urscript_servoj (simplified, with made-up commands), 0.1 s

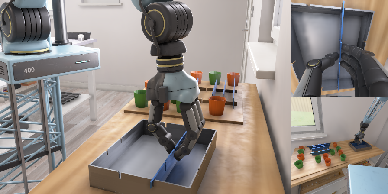R joints 2 37 4 108 -1 30 -20, 723 28 50, 9 4 -100, 92 37 10, 3, tips 0 -13 175, 30 13 178, 0 13 178, -30 13 178. Torso joints 544. Camera 1111 -466 356, -67 68 -29, 71 70 0
servoj([0.0292, 0.6494, 0.0726, 1.8764, -0.0146, 0.5242, -0.3424])
rq_move(250)
set_thumb([0.000, -0.013, 0.175])
set_index([0.030, 0.013, 0.178])
set_middle([0.000, 0.013, 0.178])
set_ring([-0.030, 0.013, 0.178])
set_torso([0.544])

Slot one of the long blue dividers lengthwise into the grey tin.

rq_move(244)
set_thumb([0.000, -0.014, 0.175])
set_index([0.030, 0.014, 0.177])
set_middle([0.000, 0.015, 0.178])
set_ring([-0.030, 0.015, 0.178])
